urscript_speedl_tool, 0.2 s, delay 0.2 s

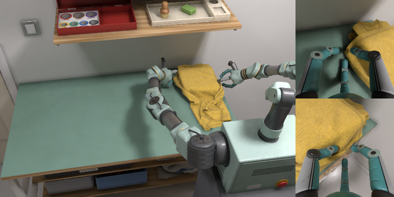R 448 1175 1350, -61 66 43, 76 34 56, 40, tips 0 -28 146, 24 14 147, -24 14 146. L 150 1178 1383, 44 62 65, 77 -64 9, 34, tips 0 25 147, 22 -13 146, -22 -13 147. Base. Camera 1993, 1 70 71, 100 -1 0

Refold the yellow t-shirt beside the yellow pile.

speedl(in_tool([-0.007, 0.010, 0.011, 0.00, 0.00, 0.00]), a=5) # right
rq_move(182) # right
set_thumb([0.000, 0.000, 0.000]) # right
set_index([0.000, 0.000, 0.000]) # right
set_middle([0.000, 0.000, 0.000]) # right
speedl(in_tool([0.000, 0.000, 0.000, 0.00, 0.00, 0.00]), a=5) # left
rq_move(194) # left
set_thumb([0.000, 0.000, 0.000]) # left
set_index([0.000, 0.000, 0.000]) # left
set_middle([0.000, 0.000, 0.000]) # left
set_base([0.000, 0.000, 0.00])
